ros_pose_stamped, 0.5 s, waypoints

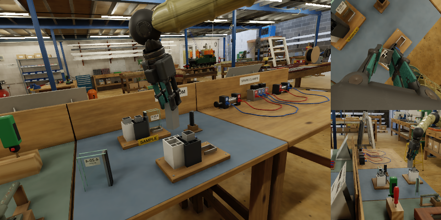R 796 -179 227, 10 -32 -94, -95 -30 0, 29. Camera 348 118 350, 82 -50 -27, -54 -83 -9
pose: {position: {x: 0.7960, y: -0.1788, z: 0.2268}, orientation: {x: 0.796, y: -0.581, z: 0.137, w: 0.098}}
gripper: {position: 0.0287}

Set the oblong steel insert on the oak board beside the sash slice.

pose: {position: {x: 0.7736, y: -0.1574, z: 0.2238}, orientation: {x: 0.685, y: -0.709, z: 0.118, w: 0.122}}
gripper: {position: 0.0000}
